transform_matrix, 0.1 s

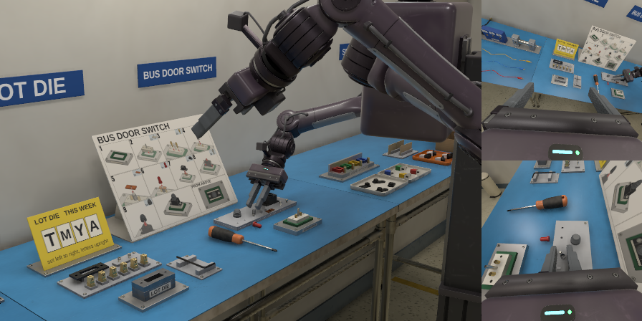R 496 -156 946, 8 74 -67, 99 -11 0, 19. L 255 463 1328, 73 -23 -64, -16 -97 16, 110. Base. Camera -199 1287 1510, 44 -86 -26, -89 -46 0
right matrix: 0.071 0.994 0.082 0.496 0.665 -0.109 0.739 -0.156 0.744 0.002 -0.669 0.946; gripper: 0.019
left matrix: 0.661 -0.159 0.733 0.255 0.015 -0.974 -0.225 0.463 0.750 0.159 -0.641 1.328; gripper: 0.110
base: 0.000 0.000 0.000

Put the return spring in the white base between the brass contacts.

right matrix: 0.071 0.994 0.082 0.496 0.665 -0.109 0.739 -0.156 0.744 0.002 -0.668 0.945
left matrix: 0.660 -0.160 0.734 0.255 0.014 -0.974 -0.225 0.462 0.751 0.159 -0.641 1.328
